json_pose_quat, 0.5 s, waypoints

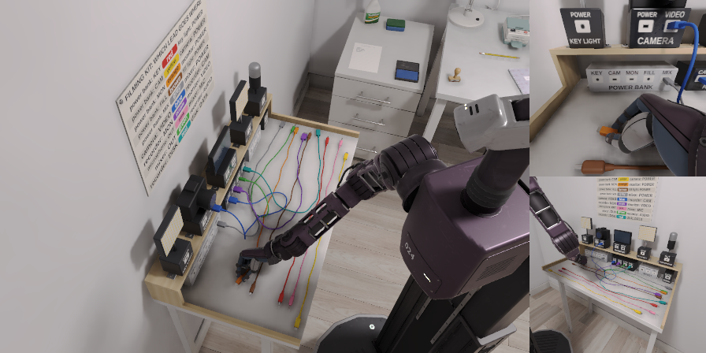R 395 -315 792, 55 34 -77, 51 -86 -1, 2, tips 14 29 104, 13 49 106, 5 38 53, -8 36 47, -18 35 43. Base. Camera 555 292 2048, -22 -58 -78, -93 36 0
{"arm": {"position": [0.395, -0.315, 0.792], "rotation": [0.096, -0.907, -0.247, -0.327], "gripper": 0.002, "thumb": [0.014, 0.029, 0.104], "index": [0.013, 0.049, 0.106], "middle": [0.005, 0.038, 0.053], "ring": [-0.008, 0.036, 0.047], "little": [-0.018, 0.035, 0.043]}, "base": [0.000, 0.000, 0.000]}

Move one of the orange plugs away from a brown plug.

{"arm": {"position": [0.395, -0.315, 0.800], "gripper": 0.000, "thumb": [0.016, 0.049, 0.097], "index": [0.017, 0.028, 0.096], "middle": [0.005, 0.037, 0.053], "ring": [-0.008, 0.035, 0.047], "little": [-0.016, 0.032, 0.046]}, "base": [0.000, 0.000, 0.001]}
